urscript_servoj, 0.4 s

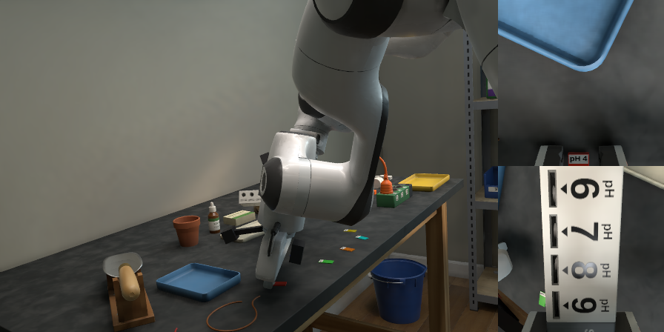R joints -5 11 13 122 36 42 -33, 640 -234 124, 12 46 -88, 27 -87 -41, 40. L joints 29 27 6 115 -27 32 -104, 584 11 14, 24 8 -97, 32 -95 1, 25. Camera 152 728 361, 53 -83 -15, -85 -52 -9
servoj([-0.0935, 0.1849, 0.2298, 2.1339, 0.6367, 0.7393, -0.5820]) # right
rq_move(128) # right
servoj([0.5067, 0.4626, 0.1010, 2.0155, -0.4777, 0.5548, -1.8225]) # left
rq_move(175) # left

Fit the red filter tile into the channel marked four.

servoj([-0.0940, 0.1840, 0.2302, 2.1347, 0.6388, 0.7379, -0.5842]) # right
rq_move(160) # right
servoj([0.5077, 0.4645, 0.1002, 2.0144, -0.4793, 0.5544, -1.8206]) # left
rq_move(221) # left
